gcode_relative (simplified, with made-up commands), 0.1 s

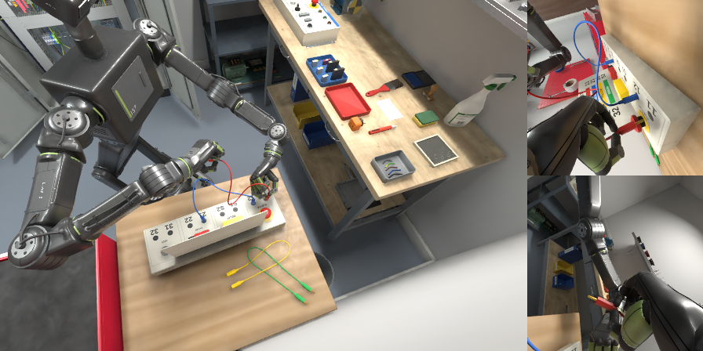R 436 -144 227, 50 35 -79, -3 92 39, 0, tips 17 35 106, 19 54 107, 7 44 67, -10 42 60, -22 40 54. L 603 -174 105, 55 -74 -40, 80 60 -2, 0, tips 18 -36 106, 19 -53 108, 7 -45 63, -10 -43 56, -22 -42 51. Base. Camera 652 -536 894, -9 49 -87, 97 26 4

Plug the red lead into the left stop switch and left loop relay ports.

T1 G91 G1 X-6.1 Y-0.9 Z-11.5 A-3.6 B-2.6 C2.4 S0.0
T2 G91 G1 X-0.3 Y0.1 Z0.2 A0.0 B0.0 C0.0 S0.6
